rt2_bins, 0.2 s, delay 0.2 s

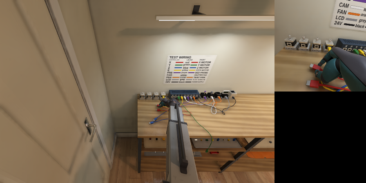R 730 -289 883, 30 40 -87, 80 -59 0, 0, tips 15 35 121, 16 62 122, 7 32 71, -8 29 65, -17 31 57. Base. Camera 35 145 1704, 74 -23 -64, -30 -95 0

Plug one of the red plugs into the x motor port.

0 128 128 135 128 128 128 254 128 128 128 128 128 128 128 128 128 128 128 128 128 128 128 128 128 128
